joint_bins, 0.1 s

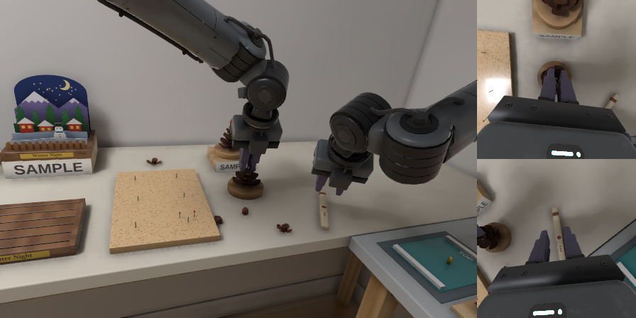R joints 15 26 -97 92 76 -73 -128, 305 -160 68, 50 -29 -81, -51 -86 -1, 30. L joints 40 12 -88 74 -33 -55 -71, 431 -26 65, 38 -6 -92, -15 -99 0, 11. Torso joints 640. Base. Camera -144 221 354, 85 -33 -41, -32 -94 10

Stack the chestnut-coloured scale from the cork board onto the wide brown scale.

128 128 128 128 128 128 128 82 128 128 128 128 128 128 128 71 128 128 128 128
